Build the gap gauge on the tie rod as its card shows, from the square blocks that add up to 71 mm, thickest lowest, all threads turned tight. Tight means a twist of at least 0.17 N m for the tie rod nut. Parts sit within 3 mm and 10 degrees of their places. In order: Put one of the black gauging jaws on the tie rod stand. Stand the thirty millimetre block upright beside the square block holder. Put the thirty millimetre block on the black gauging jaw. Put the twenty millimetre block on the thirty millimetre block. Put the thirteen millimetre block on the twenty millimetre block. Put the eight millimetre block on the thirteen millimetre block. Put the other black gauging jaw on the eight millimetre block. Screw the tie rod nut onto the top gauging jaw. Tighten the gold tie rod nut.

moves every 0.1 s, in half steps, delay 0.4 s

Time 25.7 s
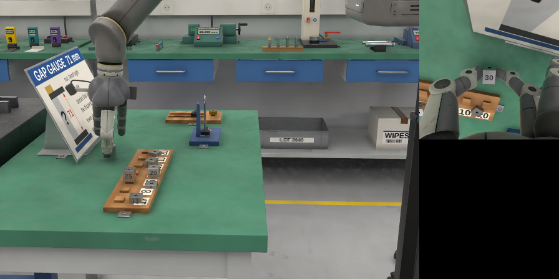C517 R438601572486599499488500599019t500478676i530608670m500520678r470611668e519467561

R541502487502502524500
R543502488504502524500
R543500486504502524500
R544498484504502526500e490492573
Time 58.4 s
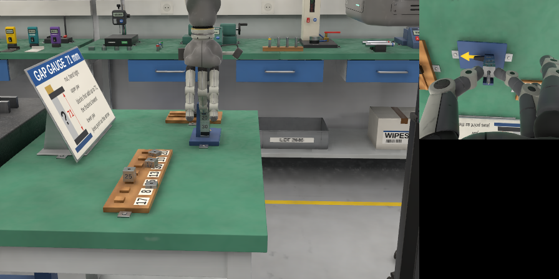C517 R496586608501600501495501400018t500478675i530599675m500519678r470599675e535427613

Rt500510497i500502499m500483494r500501499
Rt500495504i500508495m500504503r500508495
Rt500461509i500513492m500529507r500514491
Rt500441504i500515490m500563502r500516490
Rt500443497i500515489m500556499r500516489
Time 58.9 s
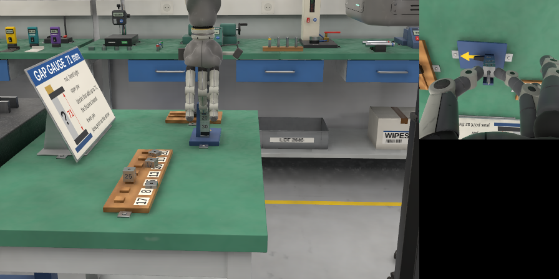C517 R496586608501600501495501400018t500478675i530599675m500519678r470599675e535427613

Rt500460491i500512490m500540493r500512490
Ri500509492m500518495r500507494
Rt500492497i500505496m500509497r500505496
Rt500496499
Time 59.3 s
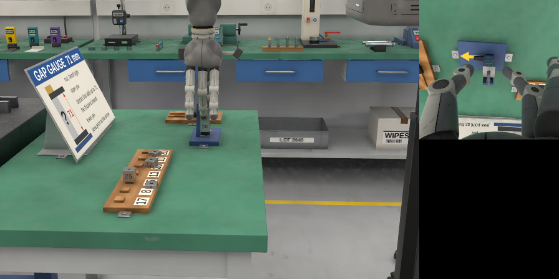C517 R496586608501600501495501400103t500437684i530614666m500563685r470615665e535427613

R500492500t500506499m500492499r500502498
R500480500t500510499m500489499
R500460500t500509499m500489500
R502436500t500509499m500489500
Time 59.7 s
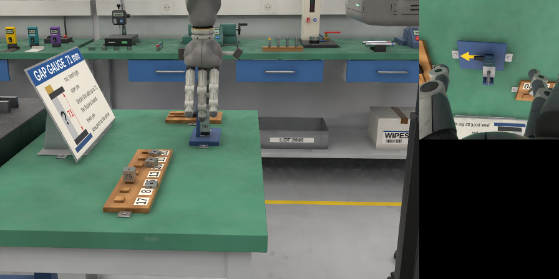C517 R496586608501600501495501400152t500409677i530625657m500590679r470623659e535427613

R496432480500512498500t500508499m500488500
R483448444500528500500t500507500m500489500
R471480413500540500500t500506500m500489500
R467514395500548500500t500507500m500488500e467514413
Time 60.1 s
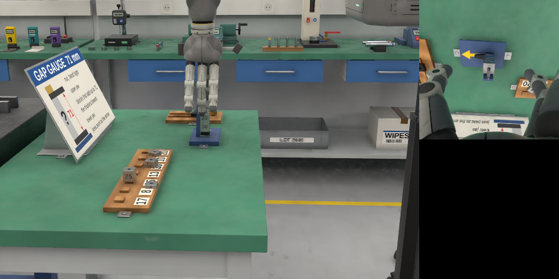C517 R495579608500600501495501400135t500419676i530625657m500577678r470622659e541420613

R467534391500554500500t500508500m500489500e458530404
R467536391500554500500t500509500m500488500e463536409
R467536391500552502500t500509500m500488498e469540413
R467536391500552502500t500509500m500488493
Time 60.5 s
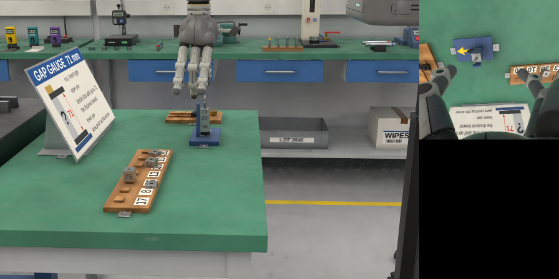C517 R491571594500600501472501404112t500428676i530625657m500563678r470622659e539418600

R469536391500552502500t500509500m500488487
R469536391500552502500t500510500m500488485
R467536389500552502500t500510499m500489489
R467536391500552502500t500509498m500490495
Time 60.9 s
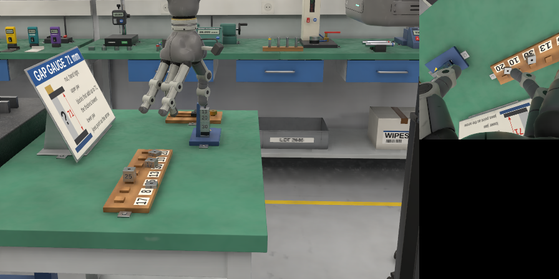C517 R484579570501600501435501424087t500437676i530625657m500547677r470622659e532427580

R469534395500550502500t500511490
R470532403498546504500t500512486m500496500
R475526416498540504500t500511485m500498500
R479522434500532502500t500511490
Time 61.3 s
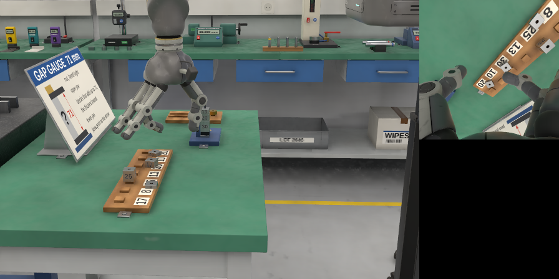C517 R477587545501600501410502457060t500448676i530625657m500531661r470622659e529439560

R486516455500522502500t500508495
R492510471498514502500t500507499
R495504488498508502500t500495504m500497499
R496500496t500503501m500499500r500504497
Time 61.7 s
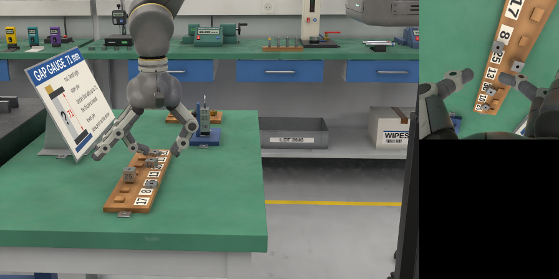C517 R470595524501600501400501493037t500465659i530625657m500526660r470622659e530451546

R498500498m500501500
Rm500501500r500502498
hold
hold
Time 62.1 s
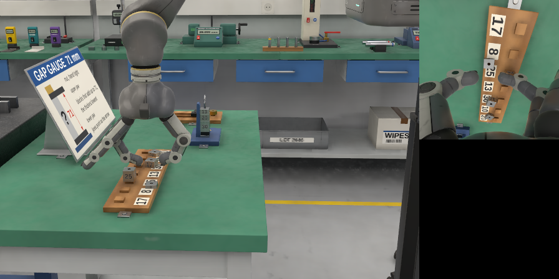C517 R469596519500600500400500500033t500468659i530625657m500525660r470622659e530453543

R500512500
R500526500
R500540500
R500546500
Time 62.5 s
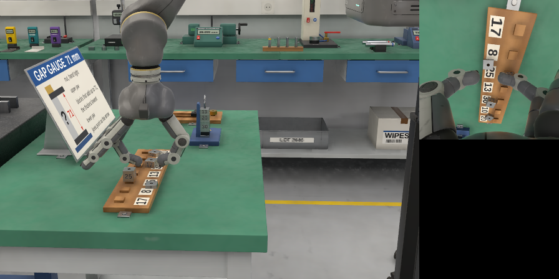C517 R469596519500600500400500500030t500472658i530625657m500525660r470625657e530453543

R502536500
R502520500
R500508502
R500504502
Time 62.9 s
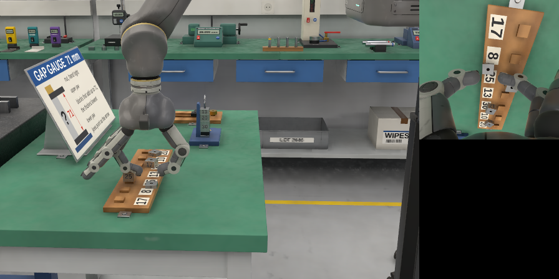C517 R468604519500600500400500500030t500472658i530625657m500525660r470625657e528460543

hold
hold
hold
Rt500504499m500495500
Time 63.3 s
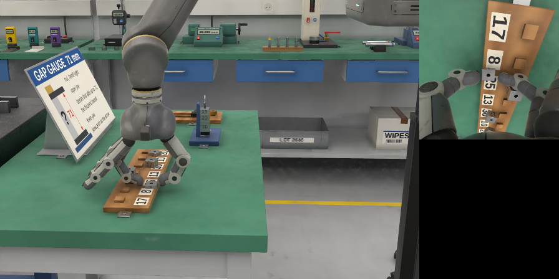C517 R469607519500600500400500500030t500472658i530625657m500525660r470625657e528462542

R500500500
Rt500504500m500495500
Rt500503500m500495500
Rt500503500m500495500
Rt500504500m500495500
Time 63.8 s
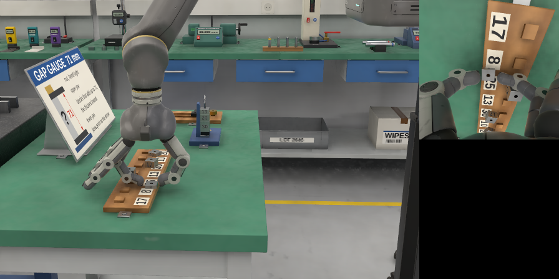C517 R469607519500600500400500500024t500474658i530625657m500522660r470625657e528462542

Rt500500499m500499499
Rt500502498i500498502m500496497r500496503
Ri500495504r500493506
R500500500t500503499i500494505m500495499r500493506
R500498500i500495504m500495499r500492506
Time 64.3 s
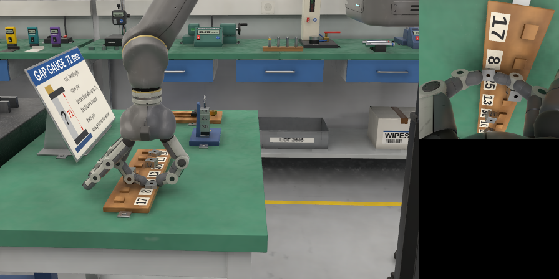C517 R469607519500600500400500500017t500477659i530625657m500518661r470625657e528462542

Ri500494505r500493505
R500496500t500504498i500494505m500494497r500494504
R500490500t500505498i500495504m500493497r500493505
R502478504i500498502r500492505
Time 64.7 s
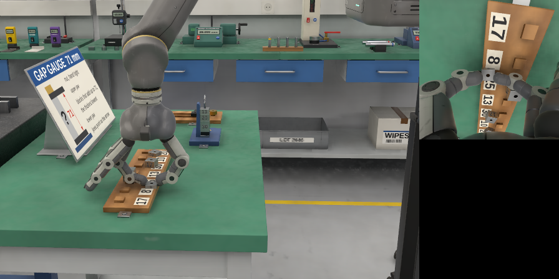C517 R469607519500600500400500500016t500477658i530619662m500517660r470618662e528462542

R503466508500496500500t500506497i500498501m500492496r500492505
R508456529500486500500i500497502m500491496r500493504
R517452560500472498500t500506497i500498501m500490495r500493504
R525450586500460498500
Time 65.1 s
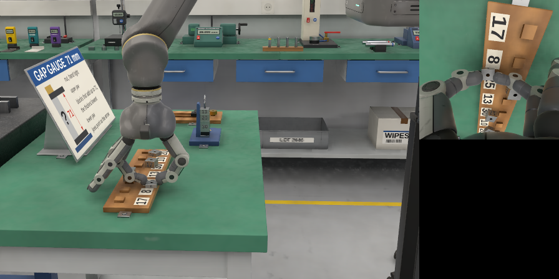C517 R469605519500600500400500500016t500477658i530613667m500517660r470608669e528460543

R530450601500452500500i500501499r500495502
R533452605500448498500
R533452607500448498500r500496501
R531452607500448498500
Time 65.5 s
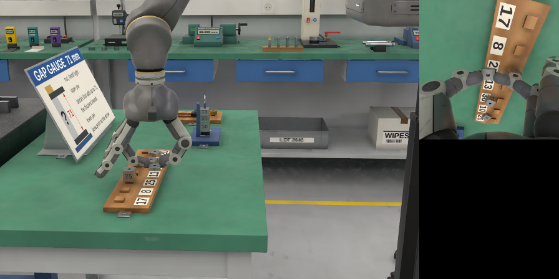C517 R472594531500600500402500480016t500477658i530605672m500517660r470600674e529447552

R533452607500448498500
R533454607502448498500
R533458609502448498500
R533466611500448496500
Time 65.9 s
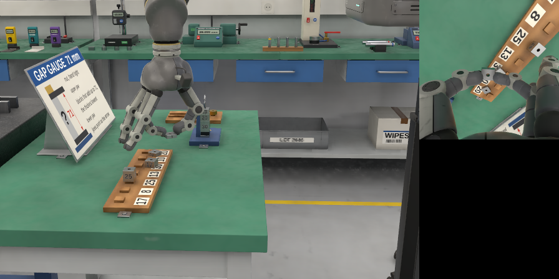C517 R479585552499600500415499447016t500477658i530603673m500517660r470595676e531431571

R533474613500446496500
R533482611500448498500
R532490603500450500500
R527500589500456498500
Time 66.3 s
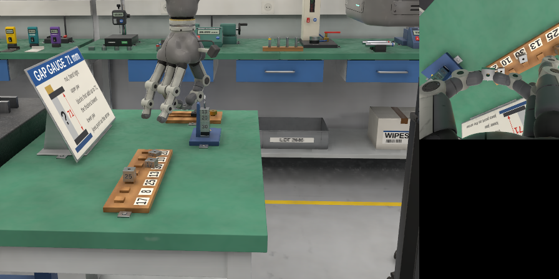C517 R486575576500600500444500417016t500477658i530603674m500517660r470594676e537421591

R520510570500466498500
R512514547500480500500
R506516521500490500500
R504514504
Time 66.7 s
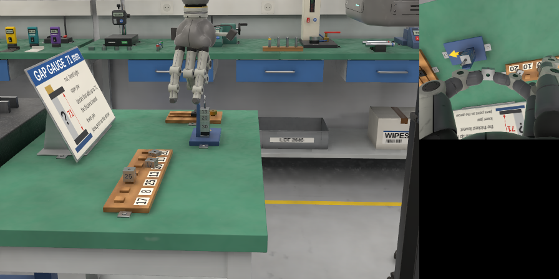C517 R494572601501600500485500401016t500477658i530603674m500517660r470594676e542417609

hold
R500502502
R500500502
hold
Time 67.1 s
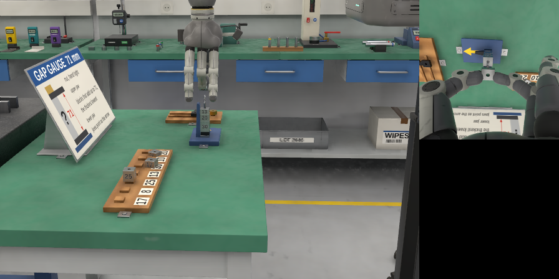C517 R496575608501600499495499400016t500477658i530603674m500517660r470594676e542419614

hold
hold
R500502498
R500506498
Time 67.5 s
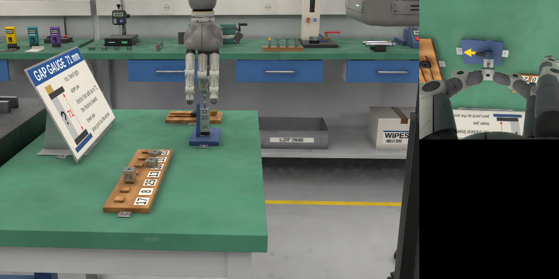C517 R496576608501600500495500400016t500477658i530603674m500517660r470594676e542420614

R500510498
R502514500
R502520500
R500524500
R500530500
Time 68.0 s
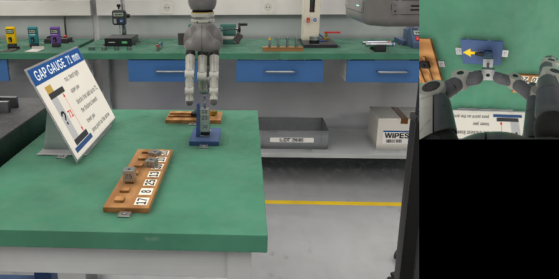C517 R496577608501600500495500400016t500477658i530603674m500517660r470594676e541420614

R500534500
R500528500
R500516500
R500506500
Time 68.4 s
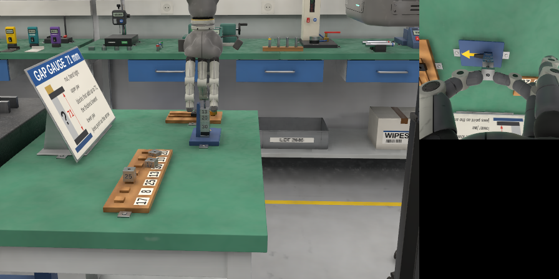C517 R496582608501600500495500400016t500477658i530603674m500517660r470594676e538424614

hold
hold
hold
Rt500506498m500491496
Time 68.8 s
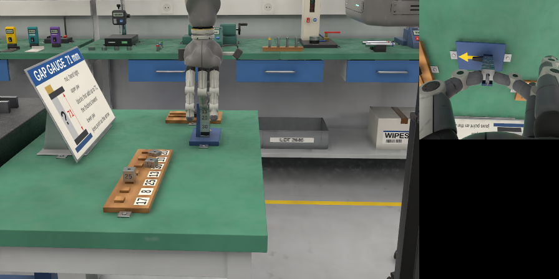C517 R496587608501600500495500400016t500477658i530603674m500517660r470594676e535427614

Rt500499505i500510494m500498503r500505498
Rt500478518i500508495m500524519r500515493
Rt500450521i500514490m500556521r500518490
Rt500441513i500516487m500568511r500521486
Rt500451501i500513489m500547499r500516489
Rt500473496i500510492m500523496r500511491
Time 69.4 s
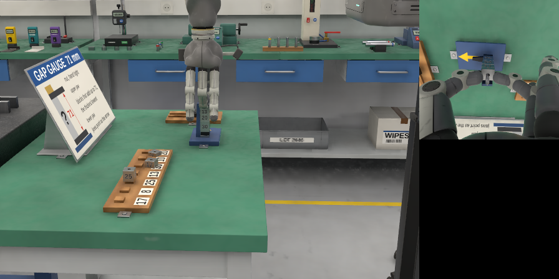C517 R496586608501600500495500400017t500476661i530606671m500517663r470597675e536427614

Rt500488496m500507498
Rt500495498
R500498500t500502498m500496499
R500488500t500511499m500488499
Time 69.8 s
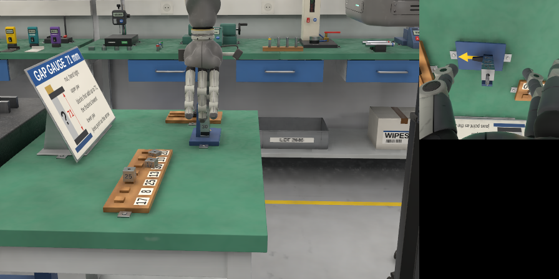C517 R496587608501600500495500400148t500414679i530619662m500586680r470621660e535427614

R500474500
R502452500t500510499m500489499
R502434504t500508500m500488500
R496428528t500507500m500488500
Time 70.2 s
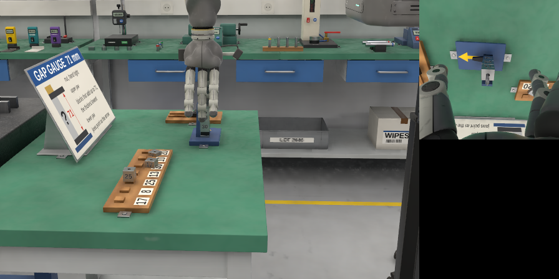C517 R496586608501600500495500400147t500414677i530625657m500584679r470624657e536427614

R491438555t500507500m500487500
R487474585t500507499m500488500
R483508605t500507499m500488500
R485530611t500508499m500488500
